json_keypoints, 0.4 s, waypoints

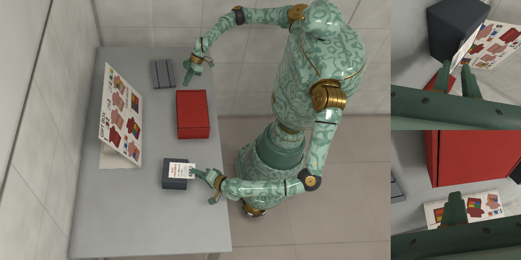R 567 -106 1009, 37 40 -84, -39 89 25, 0. L 546 346 937, 72 -58 -37, 43 -5 90, 20. Base. Camera 671 1080 2352, -8 -56 -83, -100 7 5
{"right": {"points": [521.9, -153.7, 1109.4, 570.7, -114.6, 1006.5, 562.9, -96.9, 1011.4]}, "left": {"points": [459.0, 416.3, 982.1, 554.2, 345.2, 955.5, 536.9, 347.0, 919.2]}, "base": [0.0, 0.0, 0.000]}

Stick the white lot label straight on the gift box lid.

{"right": {"points": [521.9, -153.8, 1109.4, 570.6, -114.7, 1006.5, 562.9, -97.0, 1011.4]}, "left": {"points": [459.4, 416.8, 985.2, 550.2, 346.1, 949.6, 541.6, 347.1, 931.5]}}
